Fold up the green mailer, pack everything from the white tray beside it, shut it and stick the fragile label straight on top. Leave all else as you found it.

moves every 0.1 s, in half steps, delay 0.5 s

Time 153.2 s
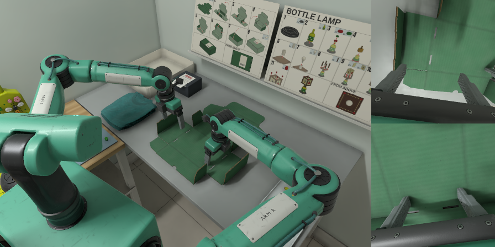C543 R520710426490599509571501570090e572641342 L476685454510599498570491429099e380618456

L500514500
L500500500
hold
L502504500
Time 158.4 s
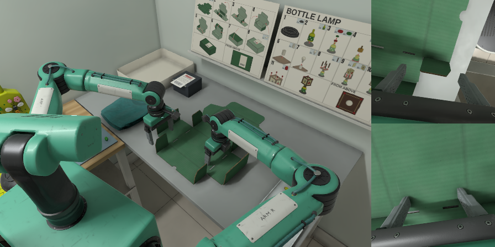C543 R520710426490599509571501571090e572642341 L465694444500600500429500430099e374625457

R498532500 L504522503
R498536500 L507540506
R498540500 L511534508
R500544498 L514512513
L515492515
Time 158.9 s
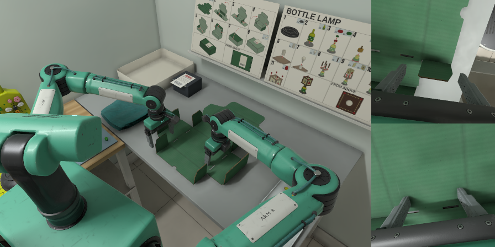C543 R520710426490599509571501571090e572641341 L465698444501600500428501430099e374627457

L517480516
L521470519
R498544500 L525468526e519482498
L532470531e521482498
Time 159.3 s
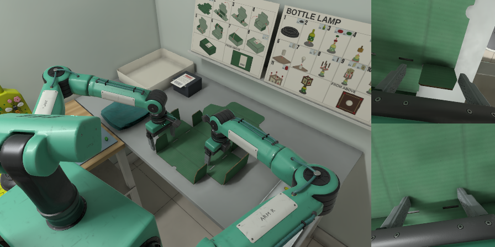C543 R520710426490599509571501571090e572642342 L466703444501600500428500430099e376630458

L537474536e525488499
L541480539e529496500
L544488542e535496499
L545498540
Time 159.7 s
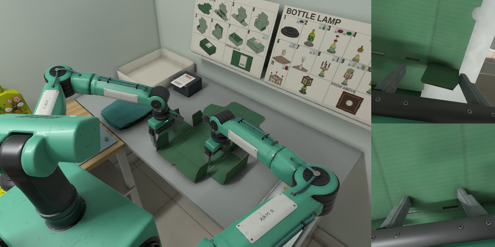C543 R520710426490599509571501570090e572642342 L469700447500600499428500430100e378629458

L543508538
L538516532505498495500
L533524529
R502502502500500500500 L502502502500500500500
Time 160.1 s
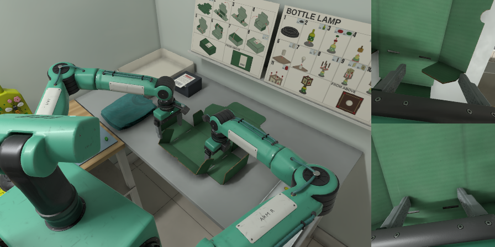C543 R520710426490599509572501569090e571642342 L475693453499600499428499430100e384626458

L498502500
hold
hold
hold
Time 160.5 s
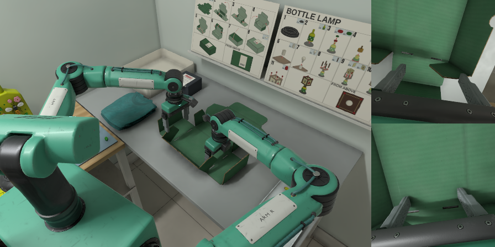C543 R521710426490599509573501569090e571642342 L482691458497600497428496431101e391626457

hold
R498510498493498494500
R498516498488498487500
R498524498485498485500
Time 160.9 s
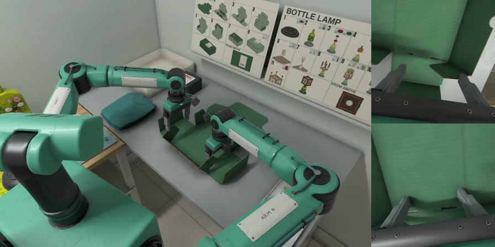C543 R521710427490599509573501568090e572642342 L482691459495600495428493431100e392626457

R498528498486498487500
R499532496491500492500
R499534496
hold
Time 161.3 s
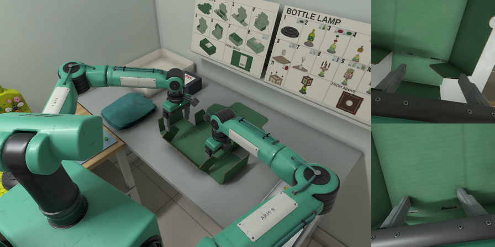C543 R521710427491599508573501569090e571641342 L482691459496600496428494431100e391626457

hold
L505504503503502496500
L509504508505504495500
L510506512507506493500
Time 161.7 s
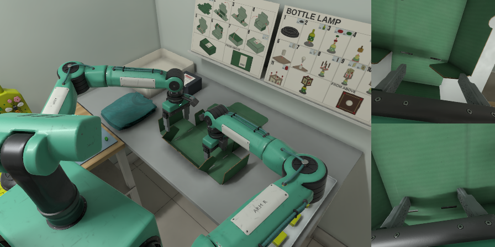C543 R521710427500600499572501569090e567639348 L482691459496600496428495431100e391626457

L509510514508506491500
L509512514506504493500
L510514512
L512516511
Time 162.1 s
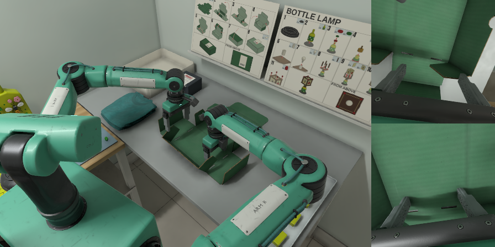C543 R521710427500600499572501569090e567640348 L482691459497600497427496431100e391626457

L511518508
L511518508
L511518508
L511520508
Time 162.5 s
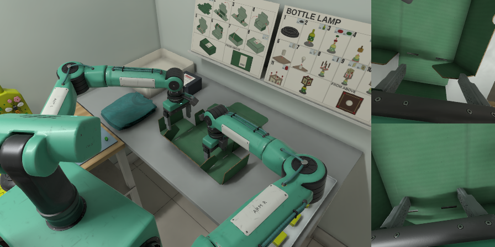C543 R521710427500600499572501569090e567640348 L484691461500600500425500434099e391626458

L511520506
L509520506503500496500
L509522506
L507522506
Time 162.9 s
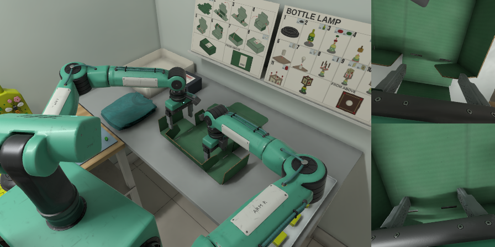C543 R521710427500600499572501569090e567640348 L486691463500600500425500434099e393627457

L507524506
L503524505
hold
L498520500
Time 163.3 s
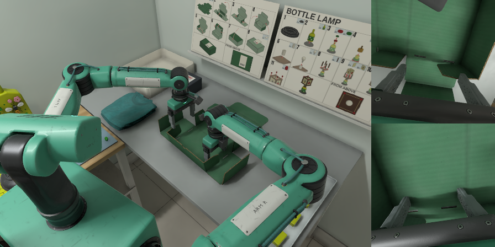C543 R521710427500600499572501569090e567640348 L488692464500600500425500434099e395628457

hold
R499532496
R499496496
R499442496500500500500e501466494
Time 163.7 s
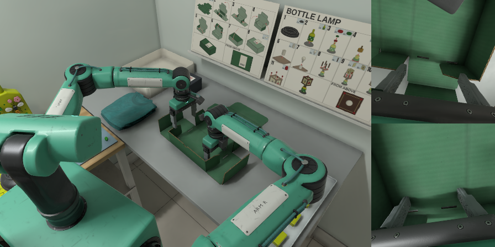C543 R521710427500600499572501569090e567640348 L489693465500600500425500434099e397628457

R496390499505502503500e506442483
R490360500511504506500e506438479
R458388508512504509500e495458497
R419426518510504510500e477474524
R390474520508504510500e464490544
R383510514509504508500e464504546
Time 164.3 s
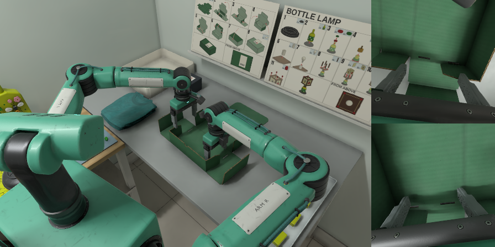C543 R521703427499600499572501569090e567637348 L490693466500600499425499434098e397628457

R417550507505502505500e477524534
R467584503
R504596509
R519588516
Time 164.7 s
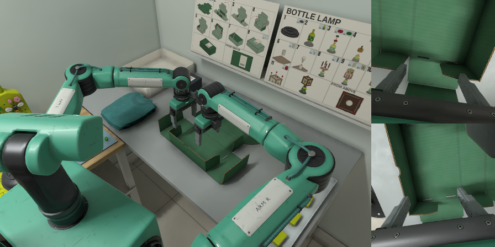C543 R510683429493600507574500567090e566627347 L490693465500600500425500434099e397628457

R521568517
R516550511
R511534506e500518502
R504526503e500510500
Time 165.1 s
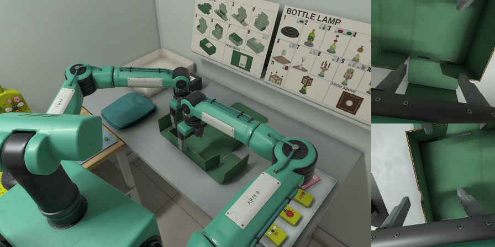C543 R496695431491599510575500566090e561631354 L490693465500600500425500434098e397628457

R502524502 Le496504501
R500528500
R500530500 L507496507
R500528500497500504500 L520466521
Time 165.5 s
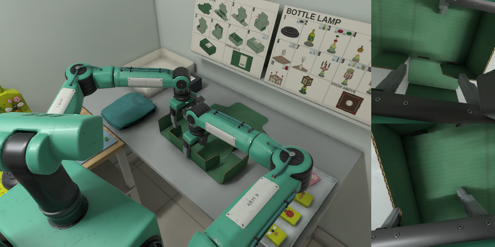C543 R500708434490599510575501566090e561640355 L490693466500600500425500434098e397628457

L544454542
L562468558e568492486
L565508560
L560536555
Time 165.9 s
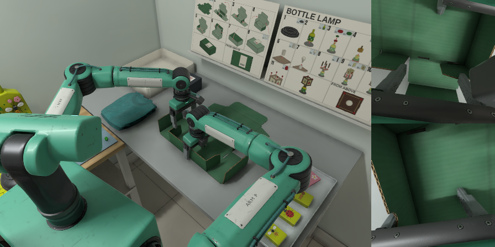C543 R500710434492599512575498566090e561640356 L489693465500600500425500434099e397628457

R500528500 L539554539
L519552518
L505536505
L500516502
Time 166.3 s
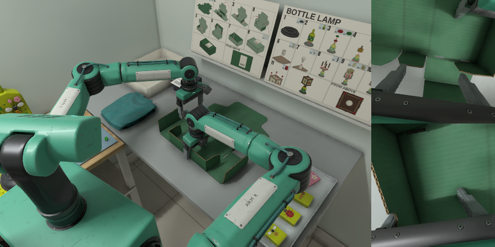C543 R500710434492599512575498566090e561640356 L499686475501600501425501434099e405626455

L500504500
hold
hold
hold
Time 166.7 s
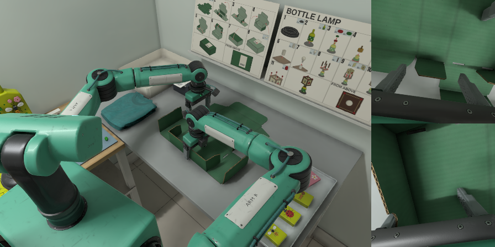C543 R500710434492599512575498566090e561640356 L506696481501600501425501434099e416633454

hold
L498502502
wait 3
R500532500 L494524499500498502500
R500536500 L489544496497498504500e500518502
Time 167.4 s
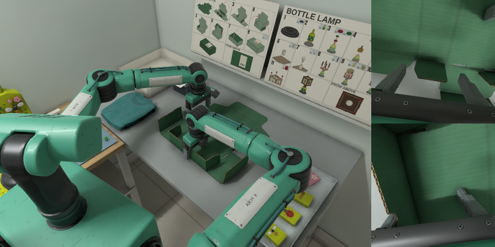C543 R500710434492599512575498566090e561640356 L506697481501600501425502434099e416634454

R500540500 L488538491e493512503
R500544500 L488512489
L486492489
L484482487
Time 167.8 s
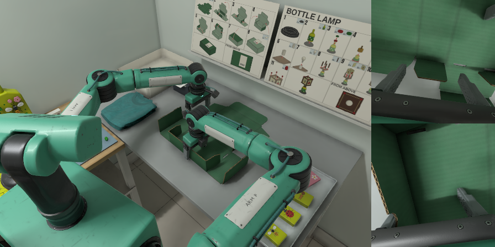C543 R500710434492599512575498566090e561640356 L505697481501600501425502434099e416634454

L479474481
L472472476
L465476470
L460480467
